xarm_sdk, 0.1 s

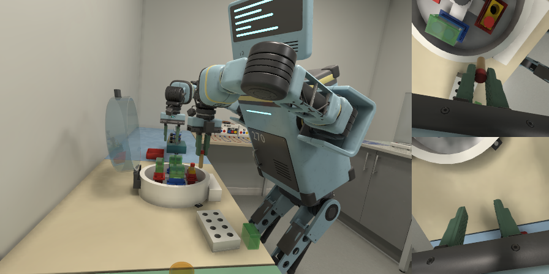R 452 -254 171, 0 0 -100, 99 -16 0, 41. L 395 35 185, 0 1 -100, -99 -12 0, 17. Base. Camera 640 729 366, -34 -93 -17, -94 33 10
right.set_servo_cartesian([451.9, -253.9, 171.3, 180.0, 0.1, 80.9])
right.set_gripper_position(319)
left.set_servo_cartesian([394.5, 34.7, 185.1, 179.9, 0.3, -82.9])
left.set_gripper_position(129)
base.move(0.0, 0.0, 0.0)

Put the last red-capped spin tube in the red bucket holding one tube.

right.set_servo_cartesian([451.9, -253.9, 170.5, 180.0, 0.0, 80.9])
left.set_servo_cartesian([397.5, -20.7, 197.3, 179.8, 0.1, -92.9])
left.set_gripper_position(108)
